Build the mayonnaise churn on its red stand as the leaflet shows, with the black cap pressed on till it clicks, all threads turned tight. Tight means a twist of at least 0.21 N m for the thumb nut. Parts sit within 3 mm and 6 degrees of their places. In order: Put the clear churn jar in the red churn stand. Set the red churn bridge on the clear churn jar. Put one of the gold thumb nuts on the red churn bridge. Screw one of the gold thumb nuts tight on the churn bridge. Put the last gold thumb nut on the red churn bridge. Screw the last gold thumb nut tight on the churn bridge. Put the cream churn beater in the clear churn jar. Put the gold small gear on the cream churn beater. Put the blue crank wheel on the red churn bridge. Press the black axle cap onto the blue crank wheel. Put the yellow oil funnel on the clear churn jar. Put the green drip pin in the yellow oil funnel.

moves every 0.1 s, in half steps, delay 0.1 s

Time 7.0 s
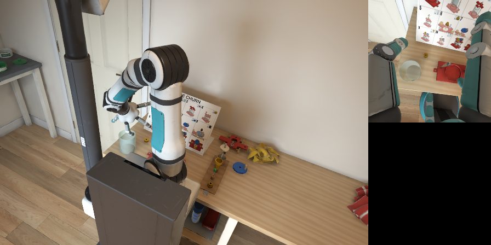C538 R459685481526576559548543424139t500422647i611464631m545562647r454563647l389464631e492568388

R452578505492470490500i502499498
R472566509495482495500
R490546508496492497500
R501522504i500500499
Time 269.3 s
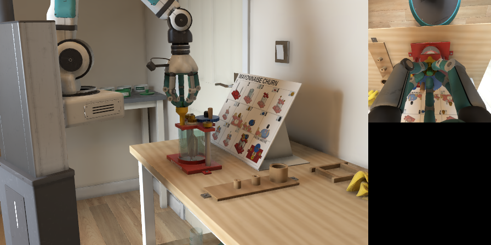C513 R501553576500600499557501582025t500480646i520493646m512516647r488517646l481494646e419430566

R497444523501492495500t500491500i508498500m505508500r495507500l491497500
R493454546503484493500t500490500i510497500m507509500r494509500l490497500
R490466567502476492500t500489500i511497500m507510500r493509500l489496500
R490476579504472491500t500491500i509497500m506508500r494508500l491497500
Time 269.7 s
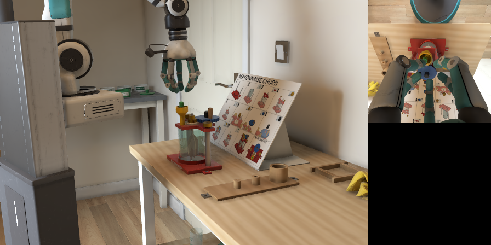C513 R501543584505600500549497587045t500469647i528491646m518524647r482524646l471491646e411430564

R490480579505472490500
R491480573505474492500
R491480562506478494500
R495482545504484495500
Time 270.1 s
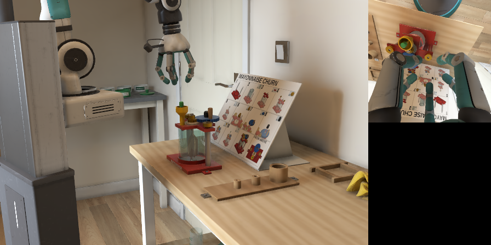C513 R498538600511599504531493595060t500462647i536488646m522531647r478531646l464488646e408430561

R497486530503490498500
hold
R501498502
hold
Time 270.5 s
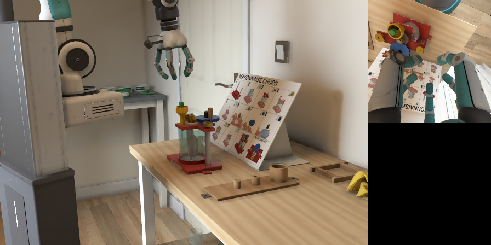C513 R498536606512599506524491597060t500462647i536488646m522531647r477531646l464488646e408431560

hold
hold
hold
hold
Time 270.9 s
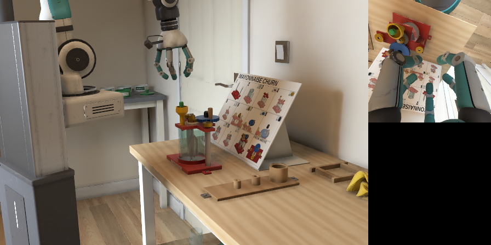C513 R498536606512599506525491597060t500462647i536488646m522531647r477531646l464488646e408431560

hold
hold
hold
